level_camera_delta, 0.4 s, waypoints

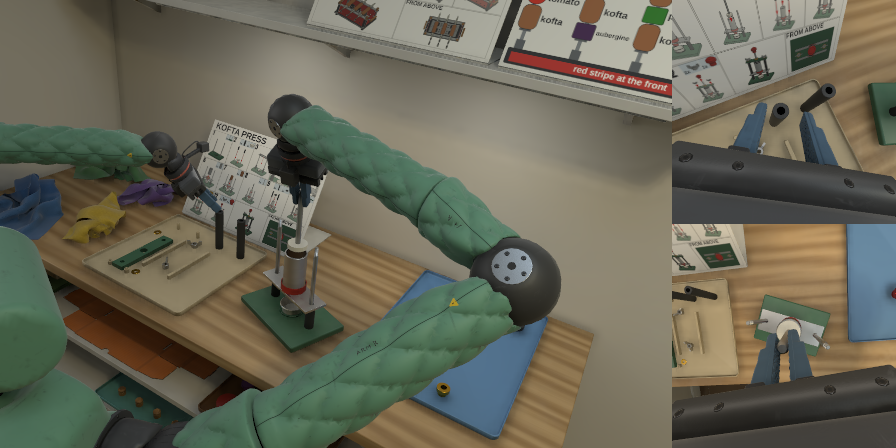R -18 528 1050, 14 94 31, 92 0 -39, 11. L -251 696 1310, 59 77 26, 40 0 -92, 40. Base. Camera 843, 5 48 87, 99 -11 0

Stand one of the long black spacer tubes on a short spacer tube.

R499505499500500500497 L501509502 B500500500
